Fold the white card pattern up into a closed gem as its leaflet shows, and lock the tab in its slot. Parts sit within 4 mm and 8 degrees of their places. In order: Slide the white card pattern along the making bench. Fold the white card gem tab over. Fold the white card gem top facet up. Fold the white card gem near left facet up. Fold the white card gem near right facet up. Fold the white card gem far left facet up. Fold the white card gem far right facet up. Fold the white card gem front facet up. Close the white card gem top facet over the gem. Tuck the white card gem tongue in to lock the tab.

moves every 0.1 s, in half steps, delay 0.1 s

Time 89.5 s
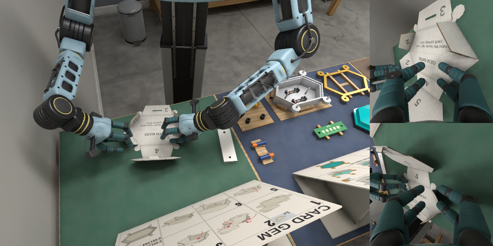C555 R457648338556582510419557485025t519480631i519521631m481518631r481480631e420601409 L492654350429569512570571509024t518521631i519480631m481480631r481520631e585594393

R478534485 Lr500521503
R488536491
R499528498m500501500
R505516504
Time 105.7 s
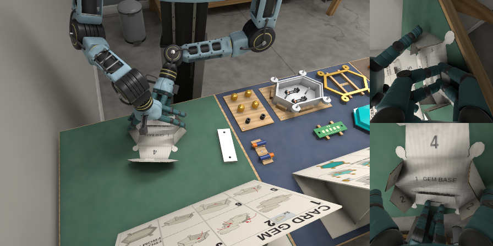C555 R482653360519597513402518503112t519408615i519593614m481595613r481405613e426605413 L480654369474555420517584552000t519519630i519509616m481509616r481517630e568610426

R513516502500498521500
R503522501500496528500
R500522500499496531500
R501516502
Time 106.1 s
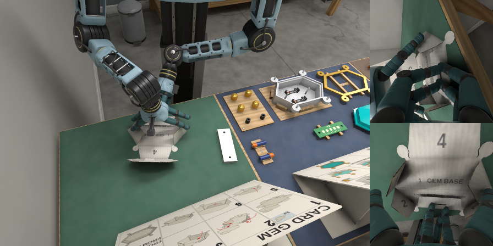C555 R484655360510599514400510502112t519408615i519593614m481595613r481405613e430605411 L480654369474555420517584552000t519519630i519509616m481509616r481517630e568610426

R501508502500498512500
hold
hold
hold
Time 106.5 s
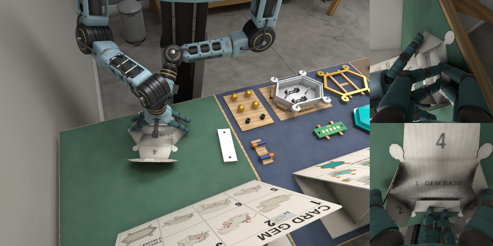C555 R484657360500599514400500501112t519408615i519593614m481595613r481405613e432604408 L480654369474555420517584552000t519519630i519509616m481509616r481517630e568610426

R498498501t500513509i500487509m500487509r500514509
R496496500
R494496501t500513508i500487508
R494496501t500501501i500489507m500491505r500510506
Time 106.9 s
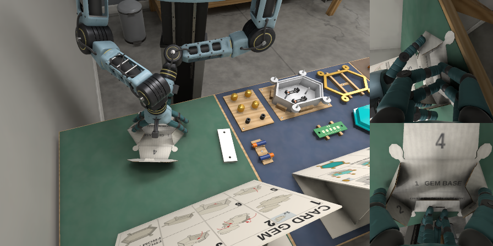C555 R484657360500599514400500501112t519417621i519586619m481586619r481414620e432604408 L480654369474555420517584552000t519519630i519509616m481509616r481517630e568610426

R494496501t500494495i500490506m500491505r500511506
R494494501t500493495i500487508m500491505r500512508
R494494501i500486507m500486508r500512507
R494494501m500487507r500511505
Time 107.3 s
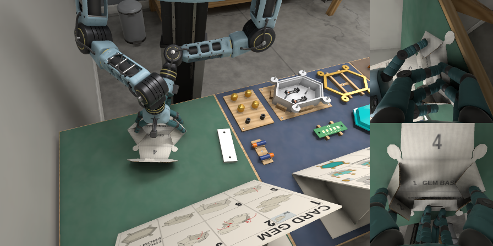C555 R483657360500599514400500501112t519415619i519574626m481577625r481426626e431604409 L480654369474555420517584552000t519519630i519509616m481509616r481517630e568610426

R494496501i500495502m500489504r500502500
R494496501i500496501m500494503
R494496501r500497499
R494496501m500498502
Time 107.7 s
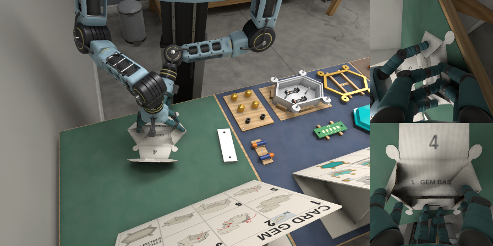C555 R481656360500599514400500501112t519414619i519565631m481568629r481432629e431604409 L480654369474555420517584552000t519519630i519509616m481509616r481517630e568610426

R496498500m500496501r500497499
Rt500505503i500492502m500492502r500507502
Rt500506504i500490503m500491503r500509504
Rm500492503
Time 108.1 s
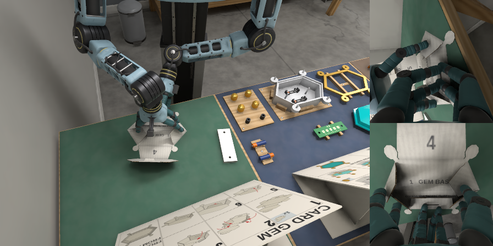C555 R481655360500599514400500501112t519415619i519561632m481565631r481430629e430604409 L480654369474555420517584552000t519519630i519509616m481509616r481517630e568610426

Rt500506503i500493501m500490503r500509503
Rt500506503i500494501m500490503r500508503
R503500501i500498500m500491501
hold
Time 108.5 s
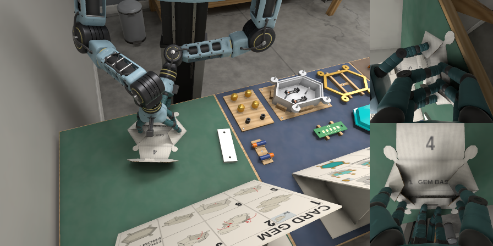C555 R480655359500599514400500501112t519422624i519554634m481560633r481440633e430604409 L480654369474555420517584552000t519519630i519509616m481509616r481517630e568610426

Rt500506505i500503501m500503500r500497500
Rt500495499i500506499m500500501r500494498
Rt500486492i500514496m500497502r500496499
Rt500480486i500516495m500498502r500499500
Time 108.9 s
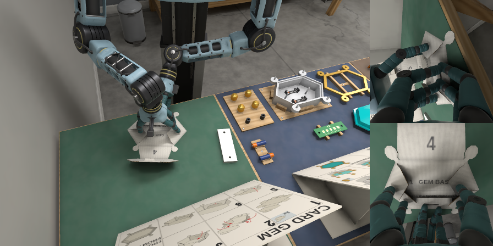C555 R481655359500599514400500501112t519425627i519556634m481561633r481440634e430604409 L480654369474555420517584552000t519519630i519509616m481509616r481517630e568610426

Rt500483486i500516494r500501500
Rt500494494i500516493r500502500
Rt500501500i500515491m500498500r500503500
Rt500503503i500513492m500500499r500502500
